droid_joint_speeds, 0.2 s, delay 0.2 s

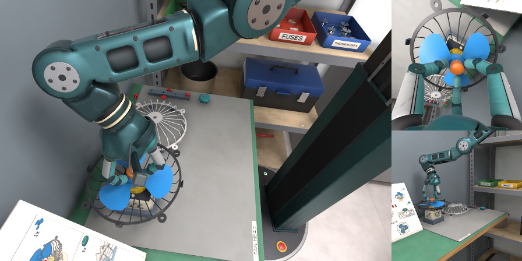R joints -20 47 34 20 -112 30, 517 196 155, 6 2 -100, 99 -15 5, 38, tips 0 -27 152, 23 13 152, -23 13 152. Torso joints 840. Base. Camera 418 427 578, -6 -63 -77, -100 0 8

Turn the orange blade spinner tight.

[-0.27, -0.11, 0.23, -1.28, -0.01, -1.96, 0.75, 0.000, 0.000, 0.000, 0.000, 0.000, 0.000, 0.000, 0.000, 0.000, 0.000, 0.000, 0.000, 0.00]
